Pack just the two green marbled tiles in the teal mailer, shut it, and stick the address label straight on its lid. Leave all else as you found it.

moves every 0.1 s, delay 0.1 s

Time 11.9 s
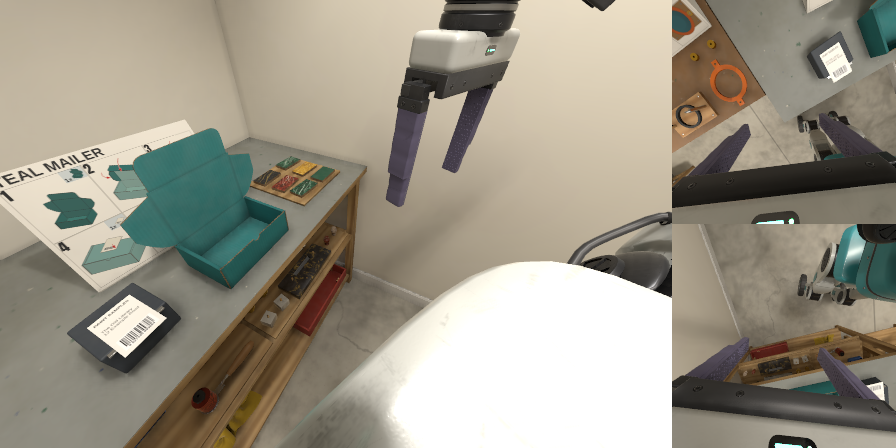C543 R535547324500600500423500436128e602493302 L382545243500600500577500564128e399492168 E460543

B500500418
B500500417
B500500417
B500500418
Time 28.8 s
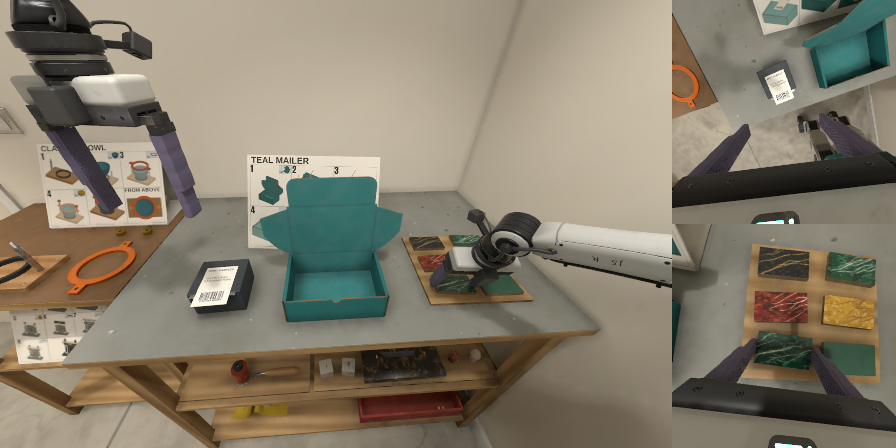C536 R581624354502593537600499497099e617535269 L430547326500600500599500487128e388494265 E508536

R497479496
R491470495
R483467494500499500500
R471471494e493482504
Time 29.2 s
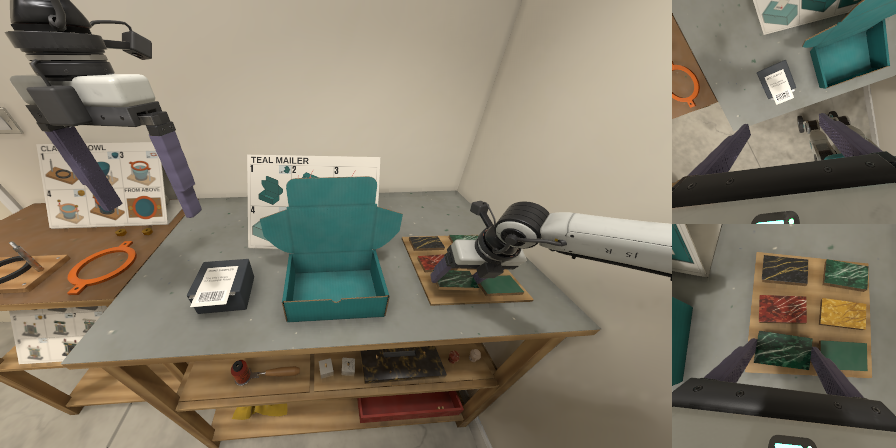C536 R579616352502593538600499497099e618531267 L430547326500600500599500487128e388494265 E508536

R461477495499498500500e486484511
R455482496499498500500e481487515
R452485498500498500500
R451488499
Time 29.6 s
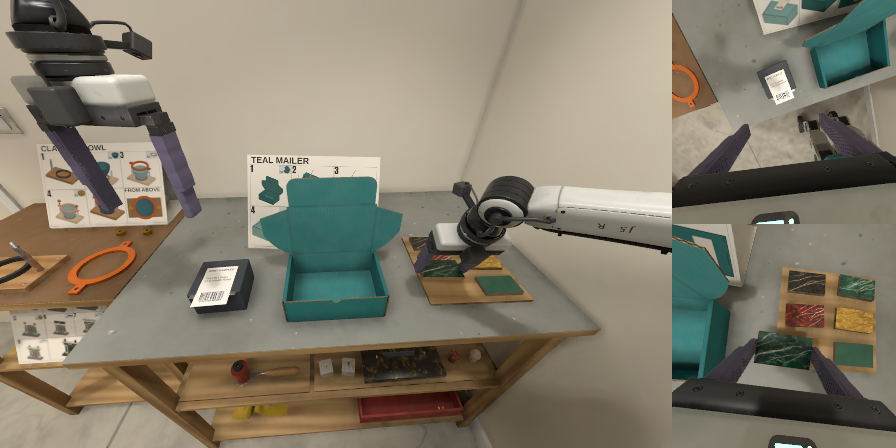C536 R563605350501593537600499499099e612525272 L430547326500600500599500487128e388494266 E508536

R451491500500498501500
R450495501500498501500
R450498503500498500500
R449500504501498500500e461497519
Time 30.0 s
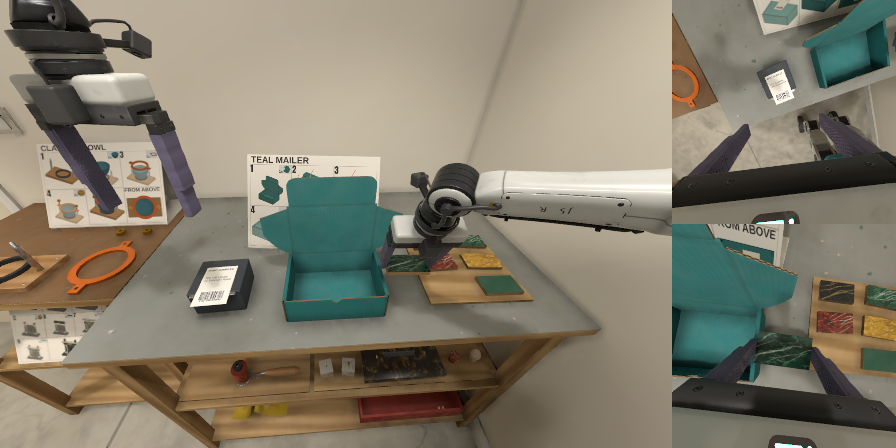C536 R541601350500593537600500502099e600522280 L430547326500600500599500487128e388494265 E508536

R449501505501498501500
R450500505500498501500
R451501504500498500500
R456501504501498500500
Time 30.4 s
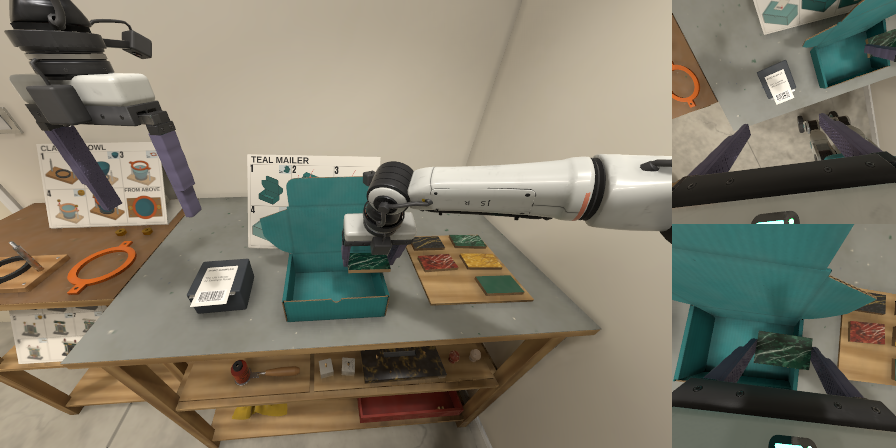C536 R519601352498593537600500504099e582522288 L430547326500600500599500487128e388494265 E508536

R462500504
R474500502
R485500501
R494500501500499500500
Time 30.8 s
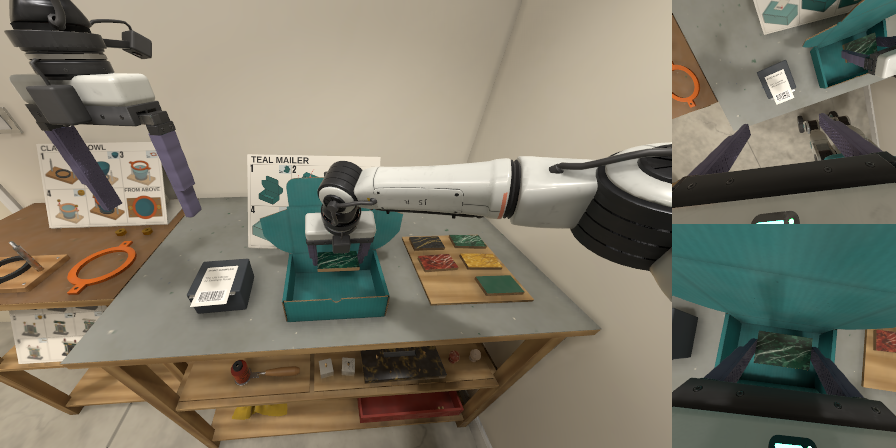C536 R502601353498593537600500506099e567524291 L430547326500600500599500487128e388494265 E508536

hold
hold
R500499500
hold
hold
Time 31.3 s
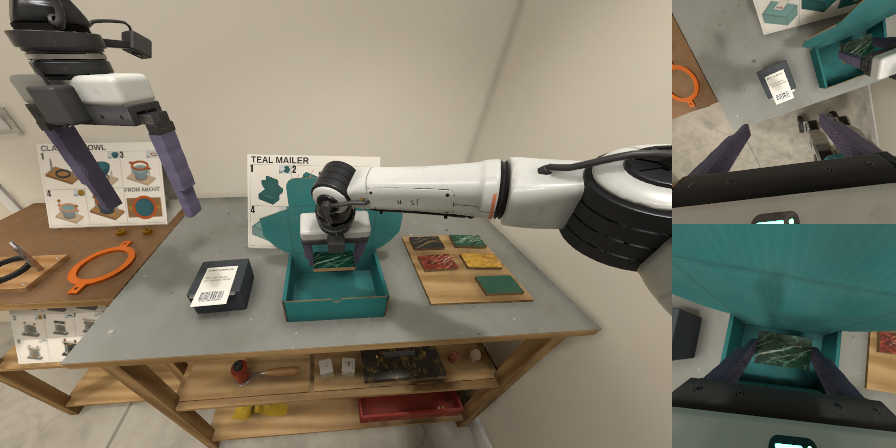C536 R500601354498593537600500507099e566525291 L430547326500600500599500487128e388494265 E508536

R500511500
R500524500
R500535500
R500540500
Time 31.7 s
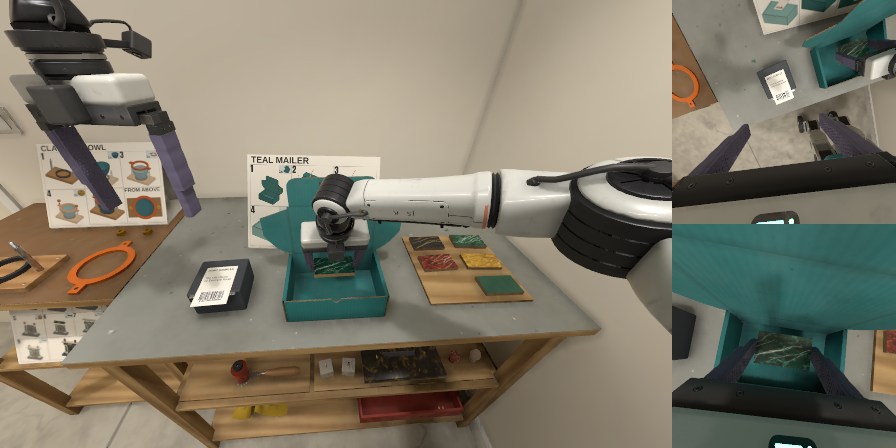C536 R500608354498593537600499507099e565527292 L430547326500600500599500487128e388494265 E508536

R500537500
R500528500
R500518500
R500510500500500500515
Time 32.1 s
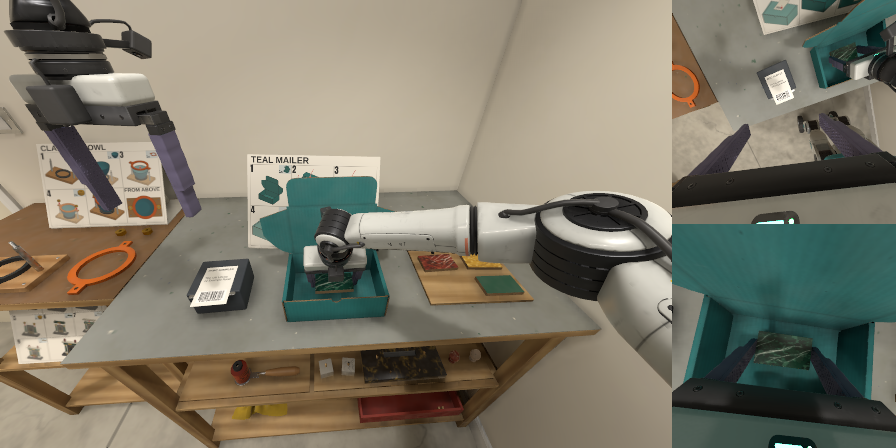C536 R500623354498593537600499507099e563536293 L430547326500600500599500487128e388494265 E508536

hold
hold
hold
hold
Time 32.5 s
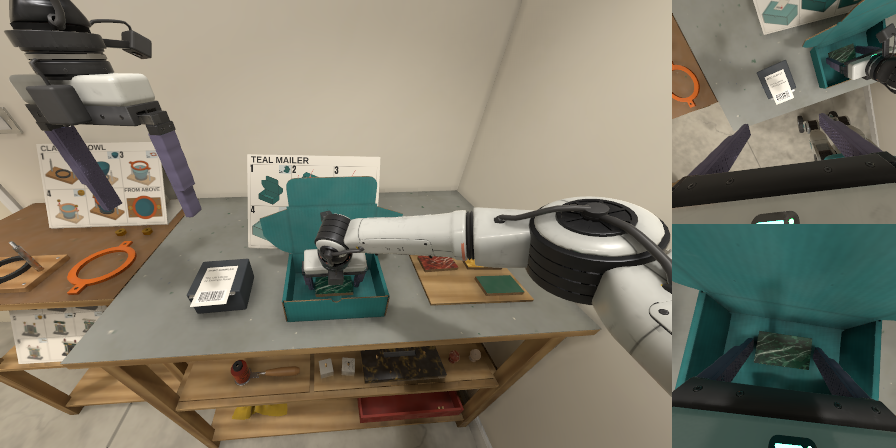C536 R500625354498593537600499507114e563538293 L430547326500600500599500487128e388494265 E508536

hold
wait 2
R500489500
R500476500
R501462500e505476498
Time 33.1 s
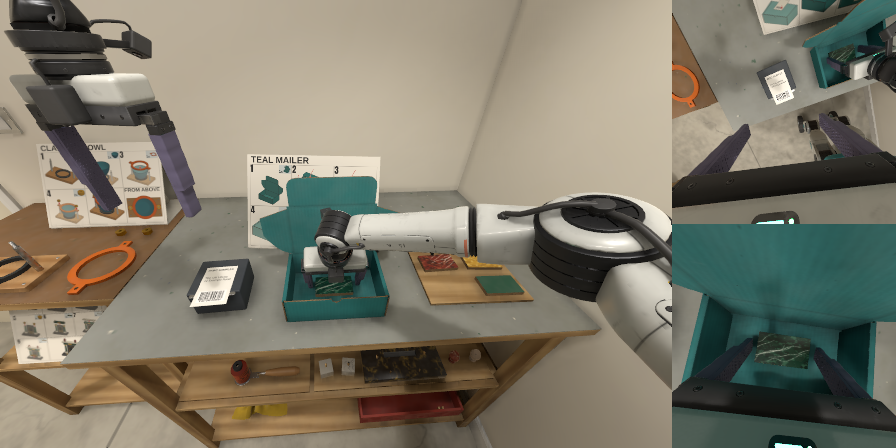C536 R501621354498593537600499507114e563536293 L430547326500600500599500487128e388494265 E508536

R504455500e508471496
R512460501501501500500
R523471501502501500500
R536483501503501500500
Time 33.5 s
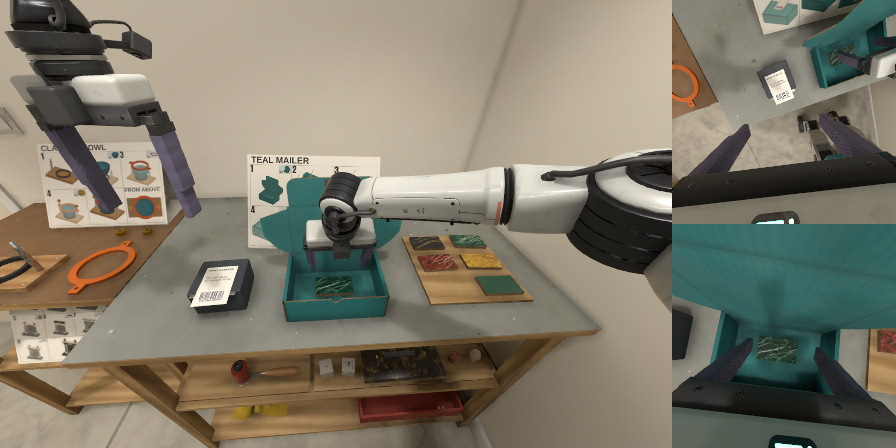C536 R504604354498592539600499506114e568526291 L430547326500600500599500487128e388494266 E508536

R546492501504501500503
R551498502504501500500
R553500502504501500500
R553500502504502500500
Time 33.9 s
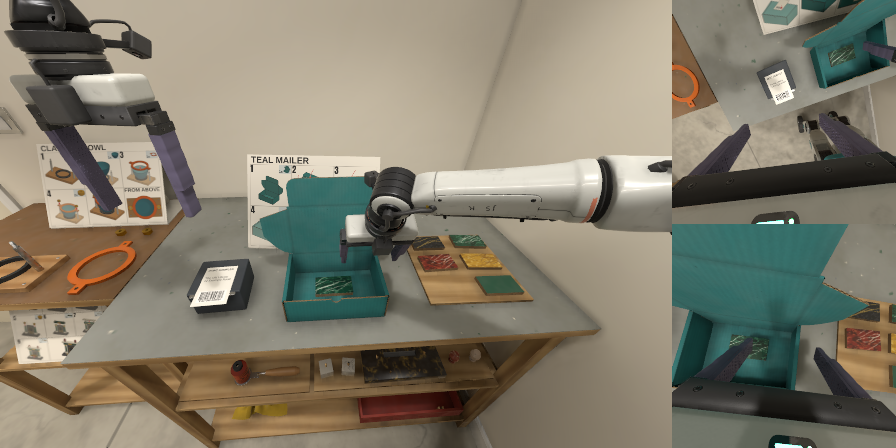C536 R525600355498590544600499505114e585522287 L430547326500600500599500487128e388494265 E508536

R553500502504502500500
R553500502505501500500e538499477
R554501503505501500500
R552502506504502500500
